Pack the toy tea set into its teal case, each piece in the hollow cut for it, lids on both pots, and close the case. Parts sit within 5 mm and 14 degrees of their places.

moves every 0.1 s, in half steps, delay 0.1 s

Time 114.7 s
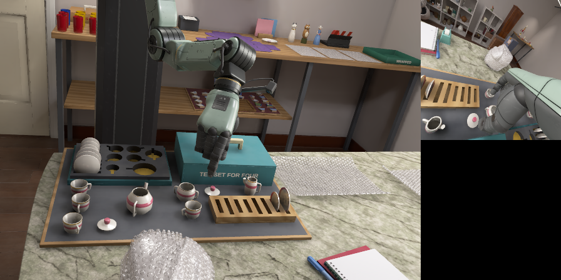C525 R528614455501600500474500403045t520512649i519600650m508553589r487548580e482572554

R596498481498462499500
R592500483499464497500
R590500484499466497500
R575504485499470497500
R555512488499478497500
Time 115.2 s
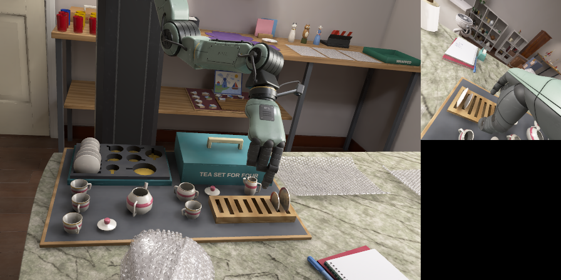C525 R554614450500600501509501400045t520512649i519600650m508553589r487548580e492564546

R534518492499488497500
R514520496
R501514498498498499500
R497508501
hold
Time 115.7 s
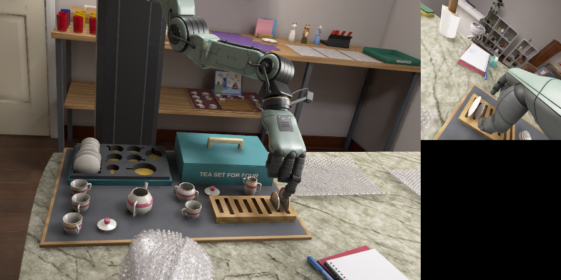C525 R563618448500600500521500402045t520512649i519600650m508553589r487548580e496560543

hold
hold
R501502498t500504500i500497500
R501506498t500502500i500498500
R500514500t500506500i501494500m500500498r500501498
R499524502t500502500i500498500m499500500r500501500
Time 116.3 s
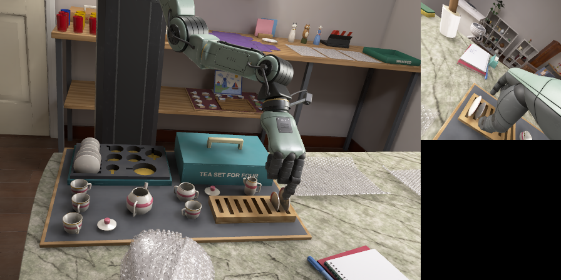C525 R563619448501600500521500402042t520515649i519598650m508553589r487548580e496560543

R500534500501500498500t500502500i500498500
R500538500m500500501r500500501
R498534499
R500526500
R500514500
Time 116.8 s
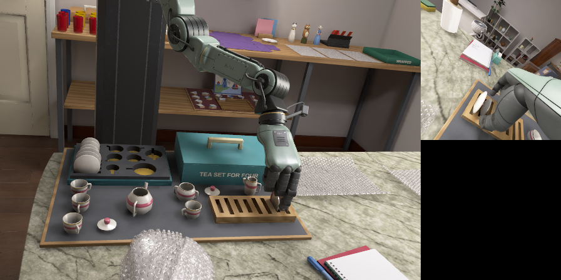C525 R563628448501600500521500402038t520517649i520595650m508552589r487549580e496559542

hold
hold
Rt500501500i500498500
Rt500505500i500495500
Ri500495500
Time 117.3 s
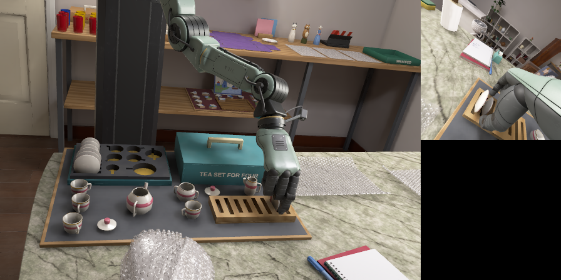C525 R563630448501600500521500402035t520519649i520593650m508553589r487549580e497559542

Rt500504500i500495500
Rt500504500i500495500
Rt500504500i500494500
Rt500500499i500499500
Rt500503499i500496499r500500499
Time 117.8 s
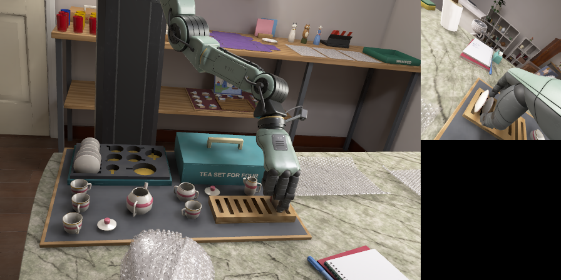C525 R563630448501600500521500402028t520523649i520588650m508552589r487549580e497559542

Rt500508499i501492499m500500496r500500497
Rt500511499i501490498r500500496
R499498502m500500496
R500492500t501511498i501489498m500500496r500500497
R500482500m500500496r500500497
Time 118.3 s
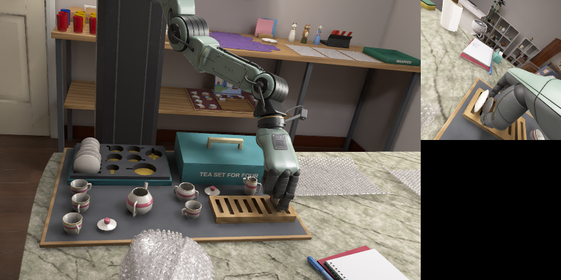C525 R563630449501600500521500402027t519524649i520586650m508553585r487549576e497559542

R494466503500504500500m500500496r500500497
R483454506502506501500m500500496r500501497
R464446511502512501500
R443442518500522500500m500500497r500501497
R424448528499528502500
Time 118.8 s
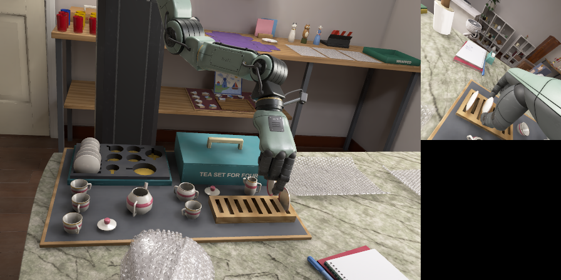C525 R557618451501600500513500401027t519524648i519586650m508553579r487550571e494563545

R412456533501532503500m500501498r500501497
R406472532502534501500
R406486532502536501500
R405496533502536501500
R405500533501536503500
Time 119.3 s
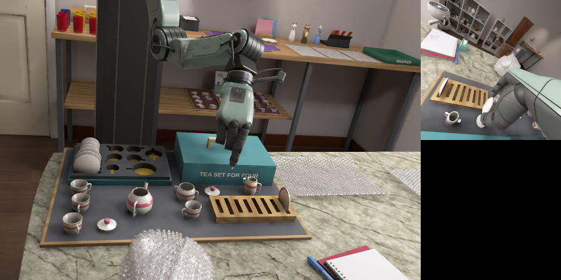C525 R530609461502600500478500402027t519524648i519586650m508554576r487551568e481574558

R405502533501536503500
R405502533501536503500
R405502533502534501500
R405500533502534501500
R403500532501536503500
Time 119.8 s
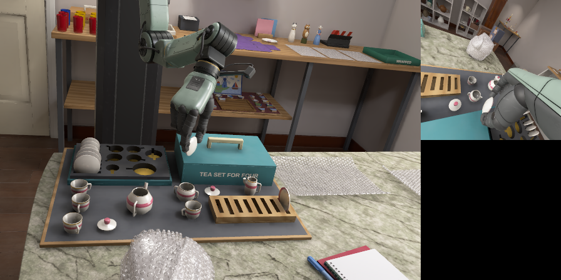C525 R506609469502600499450500413027t519524648i519586650m508554576r487551568e472578566

R405502533501536503500
R404502535502536504500
R405502533503536502500
R403500532502536501500
R403500532501536503500
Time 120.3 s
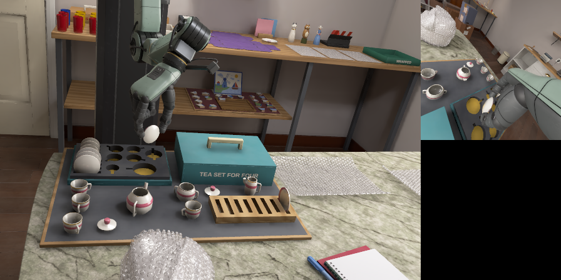C525 R480610479501600500424501435027t519524648i519586650m508554576r487551568e464581574

R405502533501536503500
R405502533501534503500
R405508533501534503500
R408518533501534503500
R419532530501532503500
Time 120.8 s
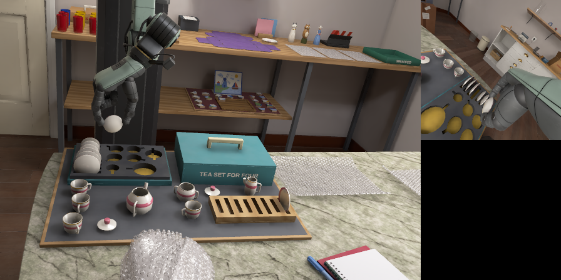C525 R453611488501600499407500463027t519524648i519586650m508554576r487551568e458582581

R434542522499526502500
R454546515499516502500
R477544508501508503500
R491536504502504501500
R497524501
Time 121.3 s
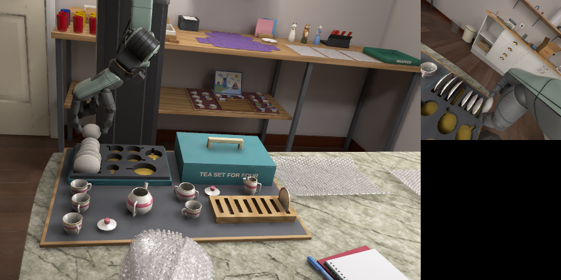C525 R440623493500600500402500480027t519524648i519586650m508554576r487551568e456583587

R500512500
hold
hold
hold
R500502500497500501500
R498506499496500500500
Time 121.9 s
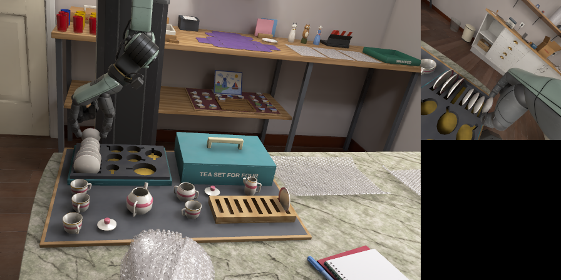C525 R440624493500600500402500480027t519524648i519586650m508554576r487551568e455583587

R497512501
R499516502
R501516503
R501516503
R499512502
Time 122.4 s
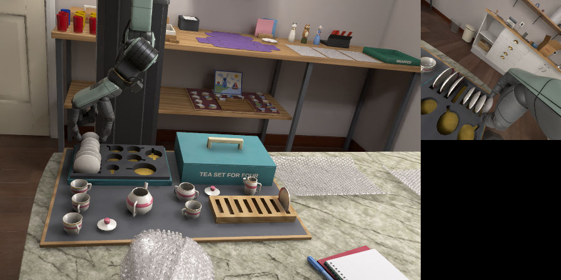C525 R440628493500600498402500480027t519524648i519586650m508554576r487551568e455583589

R499508502
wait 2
Rt501508499i501492499r500501500
Rt500503500i500497500r500501500
Rt500499500i500501500r500499500
Rr500499500
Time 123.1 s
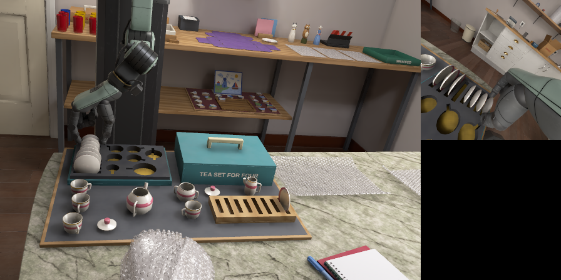C525 R440629493500600498402500480028t519523649i519587650m508554576r486552568e455583589

Rt500499500i500501500
Rt500499500
Rt500497500i500503500
Rt500493500i500508500m500499504r500499503
Rt500491500i500510500m500500507r500499506
Rt500491500i500509500m500500507r500499506
Rt500495500m500500507r500499507
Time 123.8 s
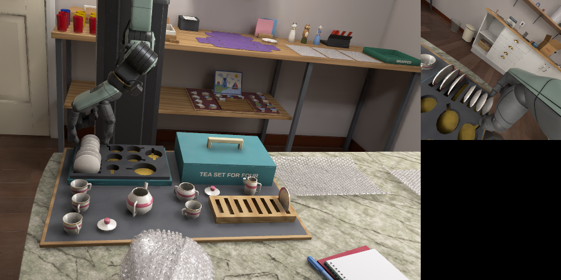C525 R440630494500600498402500480040t519516649i519596650m508553580r487550571e455583589

Rm500499506r500499506
hold
Rm500500502r500500502
R501498498m500500501r500500501
R501490498
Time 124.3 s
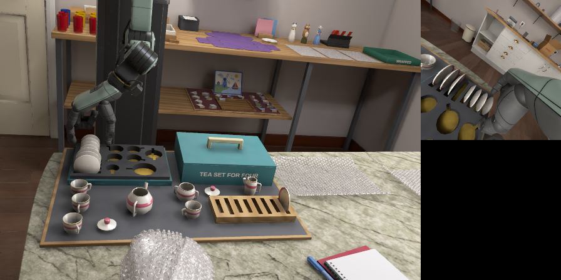C525 R440629493500600498402500480047t519511649i519601650m508552589r487549579e455583589

R502480501
R508466498500496500500
R518454492500492500500
R540448486500486500500
R563448478500478500500
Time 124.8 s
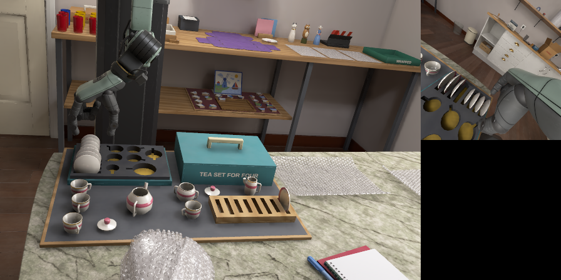C525 R443621492500600498403500475047t519511649i519601650m508552589r487548580e455583588

R583456471502472501500
R594470468503468499500
R598486466501466498500
R598496466501464498500
R598500466501464498500
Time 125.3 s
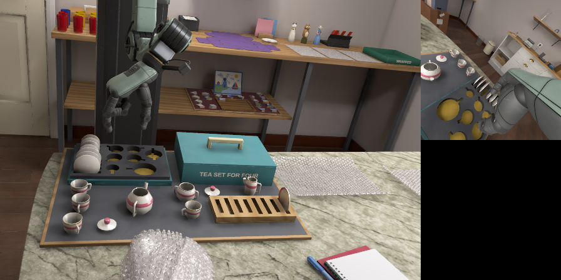C525 R470612483500600499416499445047t519511649i519601650m508552589r487548580e461582579

R598500466501466498500
R599500467499466497500
R600500465498464499500
R599502464500464500500
R598502466501464498500
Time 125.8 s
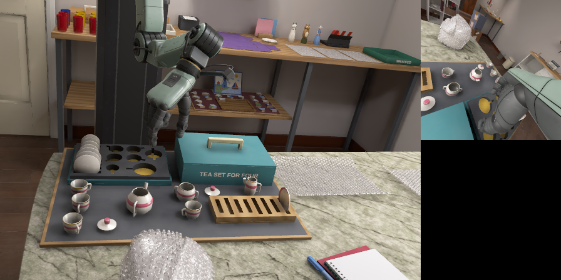C525 R495612475500600499436499423047t519511649i519601650m508552589r487548580e467580572

R598500466499464497500
R598500466499466497500
R598500466499466497500
R600502465499464497500
R599502464498466499500
